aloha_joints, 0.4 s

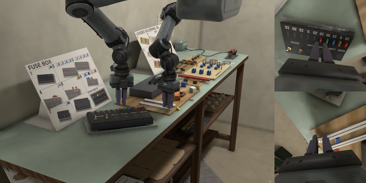R joints 54 20 -117 109 -63 -44 -79, 190 -75 42, 0 0 -100, 97 -25 0, 19. L joints 78 23 -125 108 -55 -24 -54, 328 119 94, 2 2 -100, -71 -70 -3, 14. Torso joints 632. Base. Camera -436 1377 649, 45 -83 -33, -88 -48 1
[1.354, 0.394, -2.177, 1.878, -0.967, -0.414, -0.935, 0.15, 0.947, 0.341, -2.038, 1.907, -1.093, -0.775, -1.375, 0.20, 0.632, 0.000, 0.000, 0.000]

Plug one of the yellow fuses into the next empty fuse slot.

[1.450, 0.506, -2.147, 2.101, -1.053, -0.403, -0.843, 0.15, 1.055, 0.601, -2.063, 1.955, -0.946, -0.674, -1.648, 0.16, 0.632, 0.000, 0.000, 0.000]
